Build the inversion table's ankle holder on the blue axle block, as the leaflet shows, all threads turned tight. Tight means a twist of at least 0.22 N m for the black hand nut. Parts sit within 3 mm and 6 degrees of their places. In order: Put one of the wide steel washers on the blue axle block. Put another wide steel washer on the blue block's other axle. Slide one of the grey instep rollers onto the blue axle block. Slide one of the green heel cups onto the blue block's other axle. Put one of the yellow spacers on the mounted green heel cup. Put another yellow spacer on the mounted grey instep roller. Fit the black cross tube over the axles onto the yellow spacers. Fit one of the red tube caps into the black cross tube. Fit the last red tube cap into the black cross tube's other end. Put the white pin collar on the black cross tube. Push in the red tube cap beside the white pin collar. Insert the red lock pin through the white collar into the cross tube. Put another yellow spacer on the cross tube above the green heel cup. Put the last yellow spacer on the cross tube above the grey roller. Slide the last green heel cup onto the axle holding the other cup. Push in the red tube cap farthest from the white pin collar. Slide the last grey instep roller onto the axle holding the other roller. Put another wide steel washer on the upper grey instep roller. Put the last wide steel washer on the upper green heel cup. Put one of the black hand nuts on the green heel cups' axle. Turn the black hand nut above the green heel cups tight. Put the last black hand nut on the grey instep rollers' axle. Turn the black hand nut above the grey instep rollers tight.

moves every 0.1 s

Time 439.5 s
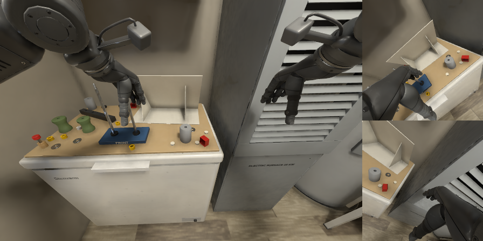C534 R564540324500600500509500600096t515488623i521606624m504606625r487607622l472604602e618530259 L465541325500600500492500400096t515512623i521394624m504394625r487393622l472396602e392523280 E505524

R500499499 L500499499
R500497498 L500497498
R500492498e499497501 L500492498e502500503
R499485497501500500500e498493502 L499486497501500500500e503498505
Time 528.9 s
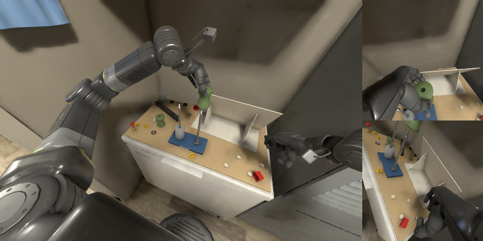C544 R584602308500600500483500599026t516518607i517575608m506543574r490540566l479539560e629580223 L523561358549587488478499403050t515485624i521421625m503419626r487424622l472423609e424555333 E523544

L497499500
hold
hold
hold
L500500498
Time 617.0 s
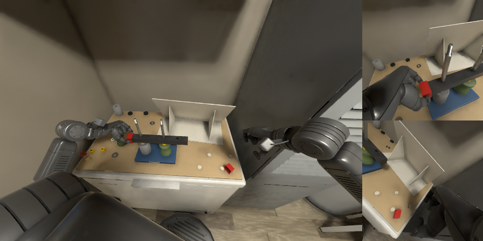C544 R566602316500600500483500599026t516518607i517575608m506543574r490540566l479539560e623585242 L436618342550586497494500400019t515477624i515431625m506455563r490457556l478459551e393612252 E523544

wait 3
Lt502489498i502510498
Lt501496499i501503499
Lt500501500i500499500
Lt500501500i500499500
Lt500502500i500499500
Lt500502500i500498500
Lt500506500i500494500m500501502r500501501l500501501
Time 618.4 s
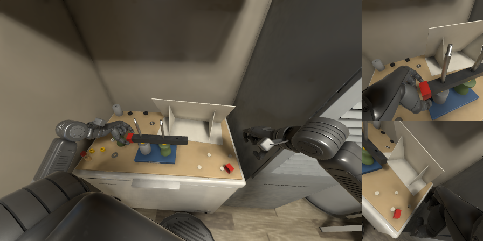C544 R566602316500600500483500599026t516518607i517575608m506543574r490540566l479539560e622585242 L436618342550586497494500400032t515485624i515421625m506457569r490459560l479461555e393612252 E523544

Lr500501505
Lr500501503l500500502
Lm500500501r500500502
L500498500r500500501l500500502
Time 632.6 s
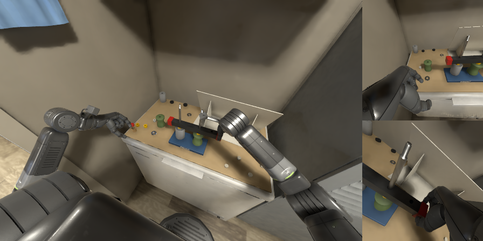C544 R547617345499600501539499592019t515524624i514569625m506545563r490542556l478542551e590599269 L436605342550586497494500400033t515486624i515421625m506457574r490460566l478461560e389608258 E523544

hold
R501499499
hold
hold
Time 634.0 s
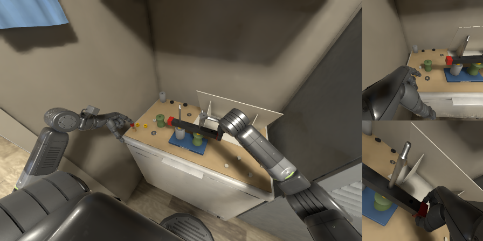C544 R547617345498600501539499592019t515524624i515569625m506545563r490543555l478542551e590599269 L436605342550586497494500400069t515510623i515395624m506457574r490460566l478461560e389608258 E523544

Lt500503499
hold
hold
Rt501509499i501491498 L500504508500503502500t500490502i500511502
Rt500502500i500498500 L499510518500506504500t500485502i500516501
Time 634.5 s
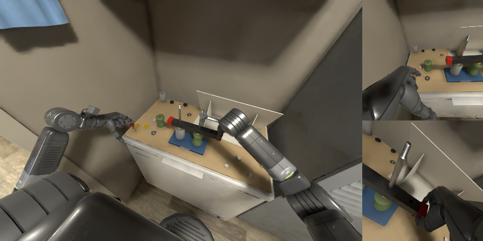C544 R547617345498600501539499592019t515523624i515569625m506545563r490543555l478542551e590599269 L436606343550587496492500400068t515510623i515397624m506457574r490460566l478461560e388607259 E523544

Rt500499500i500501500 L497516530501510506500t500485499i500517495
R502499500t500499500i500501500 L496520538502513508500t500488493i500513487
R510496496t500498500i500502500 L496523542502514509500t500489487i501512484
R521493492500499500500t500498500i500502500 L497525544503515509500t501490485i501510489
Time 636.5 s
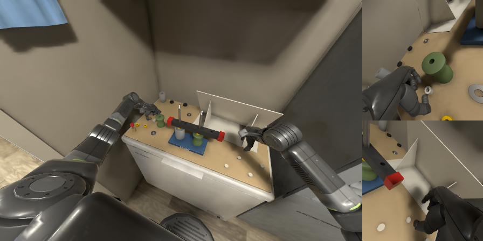C544 R575622335499600501513499599032t515514624i515579625m506543574r490540566l478539559e612598246 L450649409500600500419500441021t517478607i517428608m506457574r490460566l479461560e422595320 E523544

hold
L502498499
R501499498
L502497498
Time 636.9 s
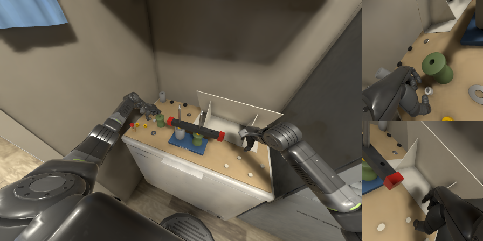C544 R575622335499600501513499599032t515514624i515579625m506543574r490540566l478539559e612598246 L450649409500600500419500441021t517478607i517428608m506457574r490460566l479461560e422595320 E523544

hold
hold
hold
L501505497
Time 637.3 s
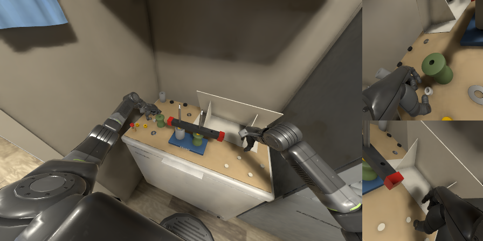C544 R575622335499600501513499599032t515514624i515579625m506543574r490540566l478539559e612598246 L450649409500600500419500441021t517478607i517428608m506457574r490460566l479461560e422595320 E523544

L501511495
L501514495
L501511497
L501506498
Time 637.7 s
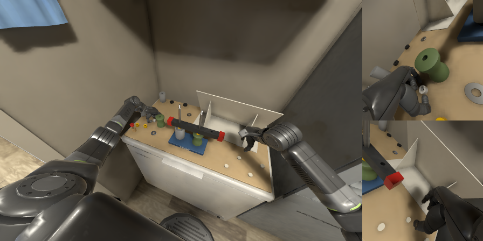C544 R575622335499600501513499599032t515514624i515579625m506543574r490540566l478539559e612598246 L450654407500600500419500441021t517478607i517428608m506457574r490460566l479461560e423597319 E523544

hold
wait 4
L499498499
hold
hold
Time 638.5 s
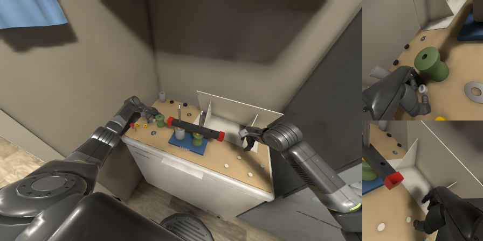C544 R575622335499600501513499599032t515514624i515579625m506543574r490540566l478539559e612598246 L450655407500600500419500441021t517478607i517428608m506457574r490460566l479461560e423597319 E523544

hold
Lt500495499i500505500
hold
Li500505500
Lt500498500i500505500
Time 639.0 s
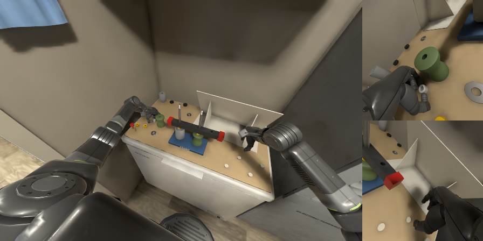C544 R575622335499600501513499599032t515514624i515579625m506543574r490540566l478539559e612598246 L450655407500600500419500441013t517473606i517433608m506457574r490460566l479461560e423597319 E523544

Li500505500
Lt500498500i500505500
Lt501497500i501505500
Lt501500500i500501500
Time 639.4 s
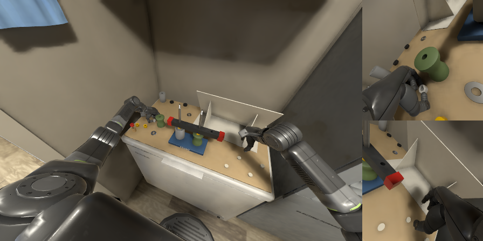C544 R575622335499600501513499599032t515514624i515579625m506543574r490540566l478539559e612598246 L450654407500600500419500441010t517472606i518438608m506457574r490460566l479461560e423597319 E523544

Lt500498499i500503498m500500499r500500499l500500499
Lt500495498i501505497m500500497r500500497l500500497
Lt500493497i501507496l501500497
Lm500500497r500500497
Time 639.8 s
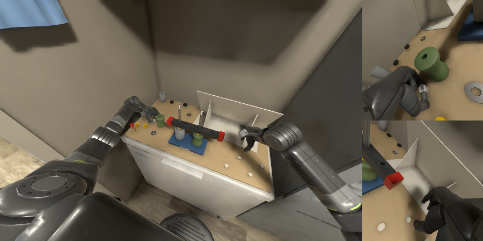C544 R575622335499600501513499599032t515514624i515579625m506543574r490540566l478539559e612598246 L450655407500600500419500441008t518470606i518438608m506457572r490460563l479461557e423597319 E523544

Lt500493497i502509496m500500497r500500497l501499498
Lm500500497l501499498
Lm500500497r500500497l500500498
Lm500500497r500500497l500500498
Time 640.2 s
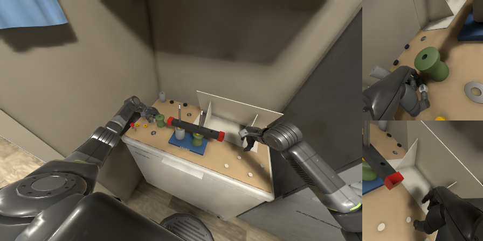C544 R575622335499600501513499599032t515514624i515579625m506543574r490540566l478539559e612598246 L450654407500600500419500441007t518469606i518438608m506457568r490460560l479460554e423597319 E523544

hold
L500495498m500500497r500499497l500499498
L500489498
L500478499
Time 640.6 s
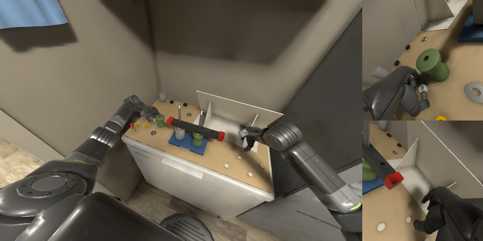C544 R575622335499600501513499599032t515514624i515579625m506543574r490540566l478539559e612598246 L450652407500600500419500441007t518469606i518438608m506457565r490459557l479459552e422597319 E523544

L501466499t499494497m500499498r500499499l500499499
L503455498500501500500
L507449496500503500500
L516452492500508500500r499499499
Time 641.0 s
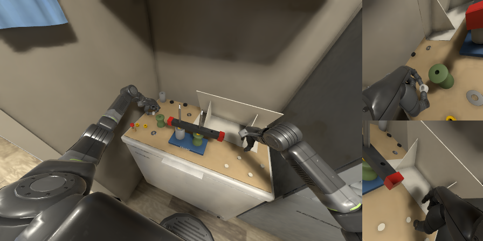C544 R575622335499600501513499599032t515514624i515579625m506543574r490540566l478539559e612598246 L451636407500600500418500442007t518469606i519438608m506456563r490458557l478458551e418593319 E523544

L528464487500514500500
L536478483500517500500
L539484482500519499500
L538487482499519500500
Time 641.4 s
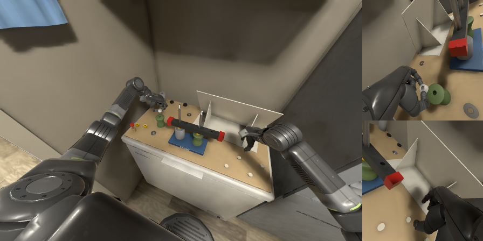C544 R575622335499600501513500599032t515514624i515579625m506543574r490540566l478539559e612598246 L466625400500600500406500466007t518469606i519438608m506456563r490458556l478458551e421591322 E523544

L538486482500519500500
L538487482500519500500
L538487482500519500500
L538487482500519500500
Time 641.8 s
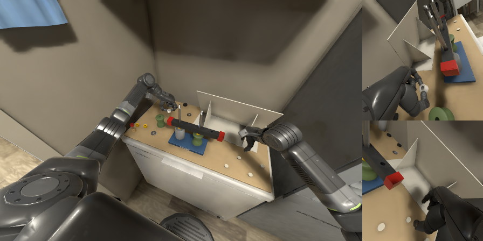C544 R575622335499600501513499599032t515514624i515579625m506543574r490540566l478539559e612598246 L482620393499600501400500493007t518469606i519438608m506456563r490458556l478458551e429590325 E523544

L538487482500519500500
L538487482499519500500
L538486482499519499500
L538487482500519499500
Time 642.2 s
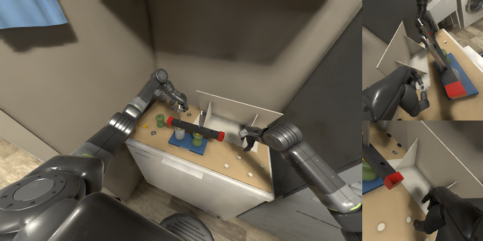C544 R575622335499600501513499599032t515514624i515579625m506543574r490540566l478539559e611598246 L498614386500600500402500521007t518469606i519438608m506456563r490458556l478458551e439587329 E523544

L537487482500519500500
L537487482500519500500
L538487483500519500500
L537488481500519500500
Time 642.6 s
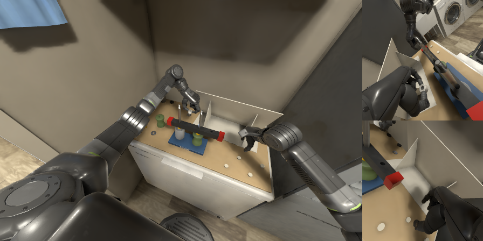C544 R575622335499600501513499599032t515514624i515579625m506543574r490540566l478539559e611598246 L514610379500600500412500547007t518469606i519438608m506456563r490458556l478458551e453582332 E523544

L535490479500518500500
L533494475500519500500
L530498472500519500500
L528501468500519500500e517494498
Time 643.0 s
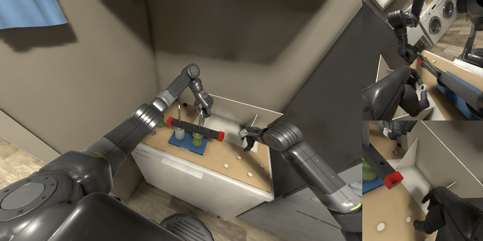C544 R575622335499600501513499599032t515514624i515579625m506543574r490540566l478539559e611598246 L526608370500600500426500567007t518469606i519438608m506456563r490458556l478458551e465579332 E523544

L526505464500519500500e509493500
L523507464500518500500e507495499
L521507465500517499500e509496499
L517506470499514499500e509496499
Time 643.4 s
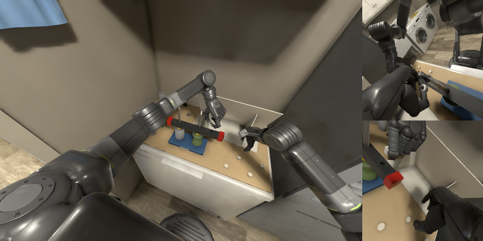C544 R575622335499600501513499599032t515514624i515579625m506543574r490540566l478539559e611598246 L538611354500600501449499586007t518469606i519438608m506456563r490458556l478458551e469577332 E523544

L512504477499510500500e507494500
L507503486500506500500e505496500
Le503498500
hold
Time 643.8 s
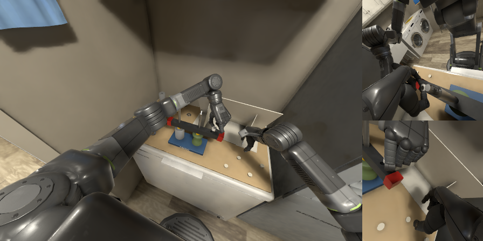C544 R575622335499600501513499599032t515514624i515579625m506543574r490540566l478539559e611598246 L540613350500600500455500590007t518469606i519438608m506456563r490458556l478458551e470575332 E523544

hold
hold
hold
L498499499
hold
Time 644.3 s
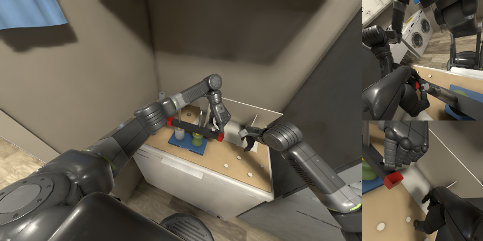C544 R575622335499600501513499599032t515514624i515579625m506543574r490540566l478539559e611598246 L540613350500600500455500589007t518469606i519438608m506456563r490458556l478458551e470575332 E523544

hold
hold
L498500499
L496500498e496498502
L495500498500501499500e493496503
